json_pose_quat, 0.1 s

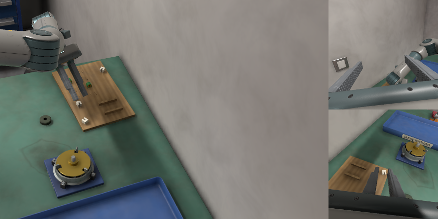R 618 -358 106, 3 -76 -65, -100 -5 1, 26. L 560 -11 463, 55 -83 -7, -83 -55 6, 128. Camera 18 -1344 1222, 51 49 -71, 77 -63 12
{"right": {"position": [0.618, -0.358, 0.106], "rotation": [0.291, 0.661, -0.623, 0.301], "gripper": 0.026}, "left": {"position": [0.560, -0.011, 0.463], "rotation": [0.340, 0.654, -0.329, 0.590], "gripper": 0.128}}

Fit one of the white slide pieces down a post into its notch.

{"right": {"position": [0.634, -0.326, 0.084], "rotation": [0.308, 0.614, -0.671, 0.280]}}
